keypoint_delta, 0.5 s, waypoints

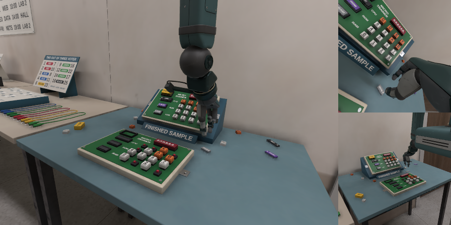R 134 203 494, 8 99 -7, 59 1 80, 15, tips 16 26 124, 15 68 126, 6 43 74. Base. Camera 272, 2 29 96, 100 -5 0

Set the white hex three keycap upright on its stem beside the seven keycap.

R559524547531497489524496493t500500500i500500500m500500500 B500500500
